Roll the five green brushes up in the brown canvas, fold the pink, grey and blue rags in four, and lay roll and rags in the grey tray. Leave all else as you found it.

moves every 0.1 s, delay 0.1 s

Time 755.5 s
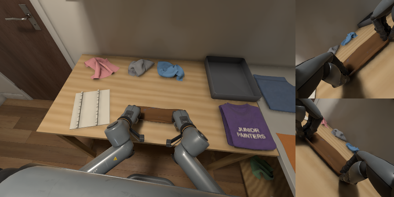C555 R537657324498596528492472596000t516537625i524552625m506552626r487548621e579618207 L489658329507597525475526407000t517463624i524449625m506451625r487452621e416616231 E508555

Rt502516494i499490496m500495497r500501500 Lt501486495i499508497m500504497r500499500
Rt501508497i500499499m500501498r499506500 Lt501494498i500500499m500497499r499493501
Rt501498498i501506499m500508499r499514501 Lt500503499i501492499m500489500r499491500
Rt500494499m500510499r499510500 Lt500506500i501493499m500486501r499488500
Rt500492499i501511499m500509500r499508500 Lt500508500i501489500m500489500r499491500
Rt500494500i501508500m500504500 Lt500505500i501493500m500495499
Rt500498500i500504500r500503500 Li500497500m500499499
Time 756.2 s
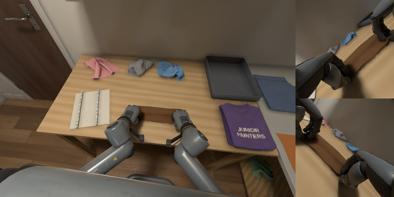C555 R537657324498596528492472596013t516532623i525560624m506562624r486560621e580618207 L489658329507597525475526407013t517468623i525439624m506438625r486439621e416616231 E508555

hold
hold
Lt500497500r500504500
Lt501493499i500502500m500501500
Lt501489497i500504499m500502499
Lt501492498m500503499
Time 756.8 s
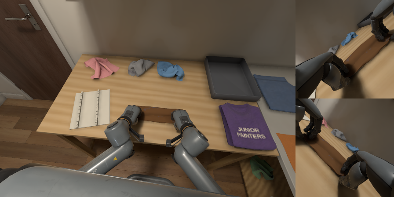C555 R537657324498596528492472596015t517531623i525562624m506562624r486563621e580618207 L489658329507597525475526407010t517465623i525439624m506438624r486441621e416616231 E508555

Lt500497499i500501499r500501500
Lt499509502i500497501m500499501r500496500
hold
hold
Lt500503501
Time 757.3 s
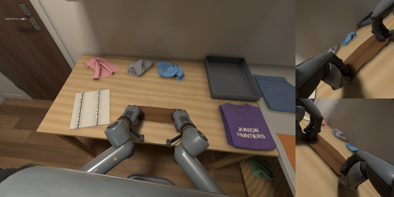C555 R537657324498596528492472596015t517531623i525562624m506562624r486563621e580618207 L489658329507597525475526407012t517467623i525439624m506439624r486439621e416616231 E508555

R500499499 L499499499
R500497497 L499496497
R499494495499500500500 L499494495
R499493495 L500494495e496498499
R499493495 L500494495499500500500
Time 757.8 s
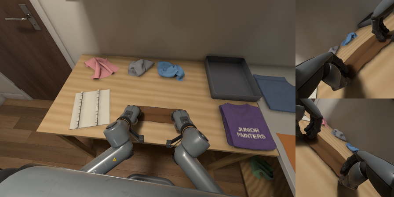C555 R537655322498596527492473596015t517531623i525562624m506562624r486563621e580617206 L488657327507597525475526407014t517469624i525438624m506438624r486438621e415615230 E508555

R500494495499500500500 L500493495
R500493496 L500493495499500501500
R500493497498500500500 L500493497498500501500
R500493499497500500500 L500493499497500501500
R499492500497500500500 L500492500497500501500
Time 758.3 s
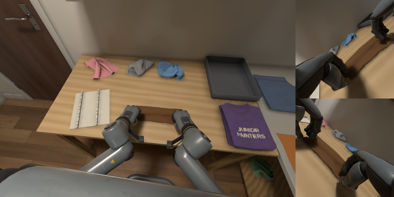C555 R536652320498597525492475597015t517531623i525562624m506562624r486563621e581617206 L488653325506597522475523406014t517469624i525438624m506438624r486438621e414614231 E508555

R499492499497500500500 L500492499497500501500
R500492499497500500500 L500493498497500500500
R501493501496500499500 L500492500497500500500
R501492506496500499500 L501492505496500501500
R501492510496500500500 L502492510496500501500
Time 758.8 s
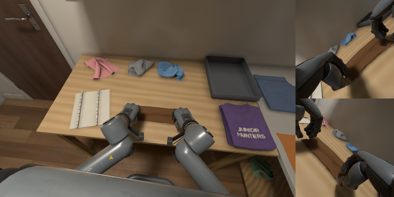C555 R536648320499598518491482598015t517531623i525562624m506562624r486563621e582618211 L488649325505599516475517405014t517469624i525438624m506438624r486438621e414615235 E508555

R501493511496501500500 L501493511496500501500
R501492511495501499500 L501492511495500501500
R501492510495500499500 L501491510495500502500
R501493508496500500500 L501493508496500501500
R501497505498500500500 L501497505
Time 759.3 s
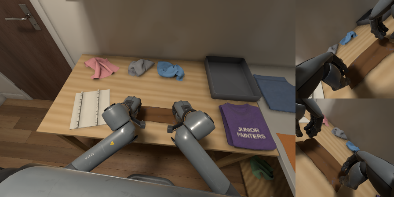C555 R537643325499600510492490599015t517531623i525562624m506562624r486563621e581620221 L489644330502600508474508404014t517469624i525438624m506438624r486438621e417617244 E508555

L500499501
hold
hold
R495500503497502500500t500495500i501506500m500506500r499506500 L493499501500501501500
R490500506494503500500t500489500i501511500m500511500r499509500 L487498502499502501500
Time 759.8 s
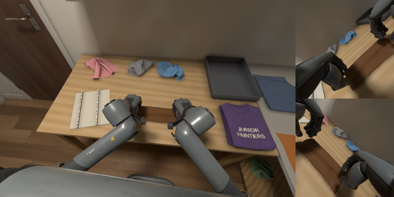C555 R537643326500600508492492599015t517531623i525562624m506562624r486563621e580621223 L488644331502600507474507404014t517469624i525438624m506438624r486438621e416617244 E508555

R488500507493503500500t500484500i501516500m500513500r499514500 L484498503499502500500
R488501507492503500500t500482500i502517500m500515500r498517500e489503523 L484498502499502500500
R488500507492504500500t500486500i501514500m500514500r499515500e489502524 L485498501499503501500
R488500507493504500500 L485497502499503501500
R488501507493503500500e489500522 L485497502499502500500
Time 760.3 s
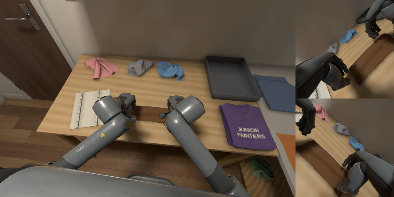C555 R530643330500600494499506600057t517510623i527584624m506583624r484584621e573622235 L480643332501600505469505405014t517469624i525438624m506438624r486438621e410613243 E508555

R487501507493503500500e494498524 L484498502499502500500
R488501507493503500500e497497525 L485499502499502501500
R489502508493503500500e495496524 L487499502499503501500e487491501
R488502508493503500500e496495523 L488498501499503500500
R488502508494503501500e500493524 L487498501499503500500
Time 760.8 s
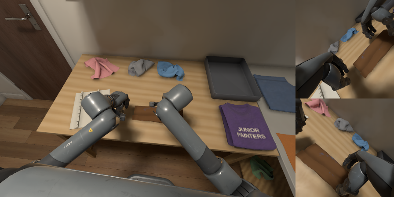C555 R524644333499598480504520598062t516507623i527586624m506586624r484586621e570620249 L472642333500600503465503406014t517469624i525438624m506438624r486438621e403609243 E508555

R488503508494503501500e502492524 L487499501499503501500
R489503508493503501500e501492524 L488499502499502501500
R489503508493502501500e500491524 L488499502499502500500
R489503508494502500500e500491522 L488499501499503500500
R494505504497502500500e500494512 L493499500
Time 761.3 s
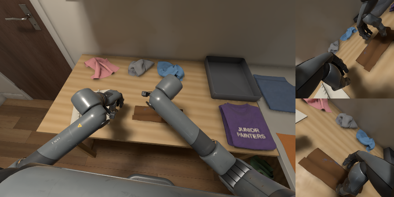C555 R517646337497595468509532594062t516507623i527586624m506586624r484586621e571616262 L465641333500600501460501408014t517469624i525438624m506438624r486438621e398605242 E508555

R498507501 L498499500
R500508499
R501507500500500500500
R500504500
hold
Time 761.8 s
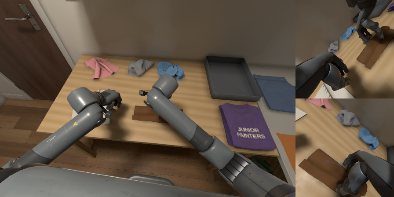C555 R516650338496594466510534593062t516507623i527586624m506586624r484586621e571615262 L464641334500600501459501409014t517469624i525438624m506438624r486438621e398604242 E508555

R500500500
hold
R500500500
R498503501502500500500
R497507502504500500500
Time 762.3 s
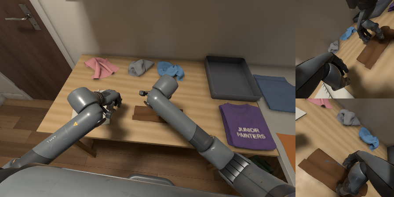C555 R516650338496594467510533594062t516507623i527586624m506586624r484586621e571616262 L464641334500600501459501409014t517469624i525438624m506438624r486438621e398604242 E508555

R497509501504500500500
R497508501504500500500
R498507501503499499500
R500506500502500499500
R500505500
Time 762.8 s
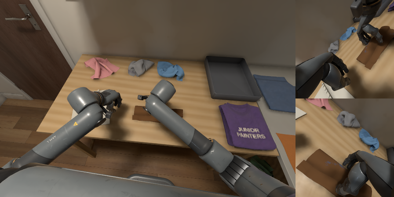C555 R514654339498596473510527596062t516507623i527586624m506586624r484586621e571616260 L464641334500600501459501409014t517469624i525438624m506438624r486438621e398604242 E508555

R500505500501500500500
R500503500
hold
hold
Rt500504500i500496500m500497500r500497500
R500500500t500510500i499491500m500492500r501492500
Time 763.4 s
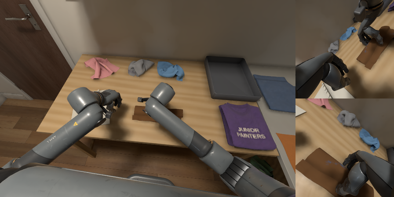C555 R514656339497597474510526596062t516508623i527586624m506586624r484586621e572617259 L464641334500600501459501409014t517469624i525438624m506438624r486438621e398604242 E508555

Rt500513500i499487500m500488500r501488500
R500501500t500512500i499488500m500488500r501488500
Rt500510500i499489500m500488500r501488500
Rt500509500i499489500m500489500r501488500
Rt500508500i500496500m500495500r501494500
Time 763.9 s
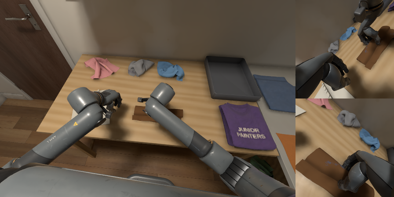C555 R514656339497597474510526596030t516523623i526569624m506570625r485570621e572617259 L464641334500600501459501409014t517469624i525438624m506438624r486438621e398604242 E508555

Rt500503500i500496500m500495500r500496500
Rt501501500i500499500m500499500r500496500
Rt501506498i500496499m500497499r500494500
Rt501511498i500494499m500496499
Rt501513497i499494499m500496499
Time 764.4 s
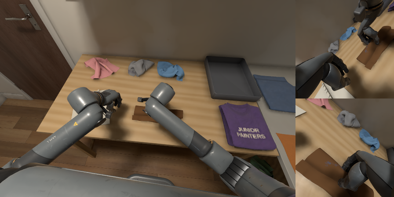C555 R514656339497597474510526596025t517524624i525565624m506565624r486562622e571617259 L464641334500600501459501409014t517469624i525438624m506438624r486438621e398604242 E508555

Rr500497499
Ri500495498m500497499r500497499
Rt501512497
R500503500i500495499
hold
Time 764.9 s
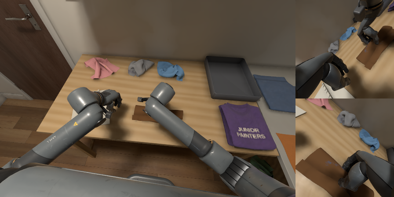C555 R514656339497597474510526596022t517525624i525563624m506563624r486560621e571617259 L464641334500600501459501409014t517469624i525438624m506438624r486438621e398604242 E508555

R501504500
hold
hold
R501505500
hold
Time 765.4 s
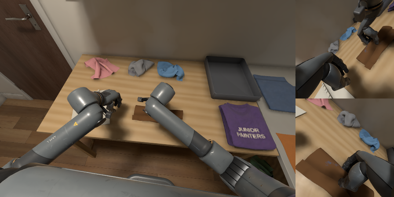C555 R514656339497597474510526596022t517525624i525563624m506563624r486560621e572617260 L464641334500600501459501409014t517469624i525438624m506438624r486438621e398604242 E508555

R501505500
hold
hold
hold
hold
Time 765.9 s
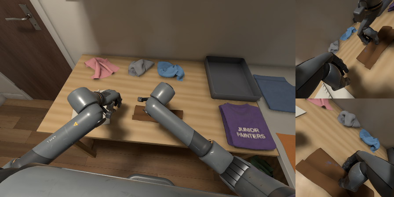C555 R514656340497597474510526596022t517524624i525562624m506563624r486560621e571617260 L464641334500600501459501409014t517469624i525438624m506438624r486438621e398604242 E508555

hold
R501504499501500500500t501511498i500497499m500499500r500500499
R501503499502500500500t501504499i500504500m500505500r499507500
R501502500502500500500t500495500i501512501m500512501r499512500
R500501500502500499500t500492500i501514500m500514500r499516500
R500500499504500499500t500490500i501511500r499510500
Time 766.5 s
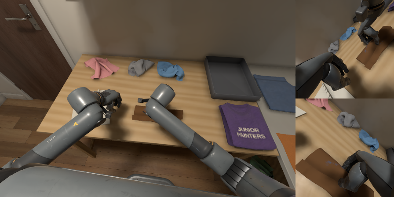C555 R514656339498597477510523597036t517521623i526573625m506573625r485571621e572617258 L464641334500600501459501409014t517469624i525438624m506438624r486438621e398604242 E508555

R500500498505500500500t500494500r499506500
R500500497505500500500t500498500i500501500m500501500
R499500497505500499500
R499501498506500499500
R500501498505500500500
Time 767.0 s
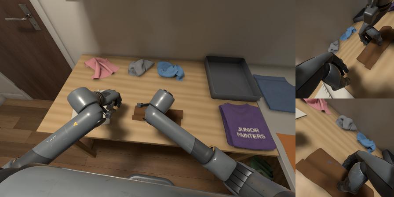C555 R514656338499599487510513599045t517516623i526577625m506578624r485577621e574618255 L464641334500600501459501409014t517469624i525438624m506438624r486438621e398604242 E508555

hold
R500500499501500500500
hold
hold
R500501499502500500500t500498500i500503500m500503500r500503500
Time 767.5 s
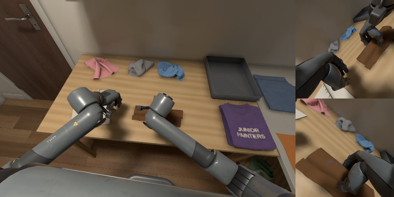C555 R514656338499599490510510599045t517516623i526577625m506578624r485577621e575618253 L464641334500600501459501409014t517469624i525438624m506438624r486438621e398604242 E508555

R500502498504500499500t500492500i501508500m500508500r499509500
R500502498504500499500t500487500i501514500m500513500r499514500
R500502498504500500500t500483500i501516500m500516500r499516500
R500502497505500500500t500483500i502517500m500518500r499516500
R500502497505500500500t500485499i501511500m500515500r499514500
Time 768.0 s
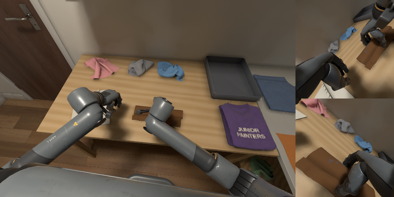C555 R514657337499600498510502599082t516497624i528597625m506596625r483596622e576619250 L464641334500600501459501409014t517469624i525438624m506438624r486438621e398604242 E508555

hold
R500501498i500503499
hold
R500500498
hold
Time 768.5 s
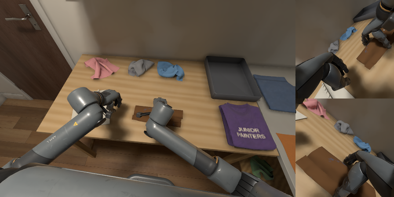C555 R514658336499600500511500599096t516489622i529604624m506605625r482605622e577619249 L464641334500600501459501409014t517469624i525438624m506438624r486438621e398604242 E508555

R499500498
hold
R500500498
R500500498
R500500498
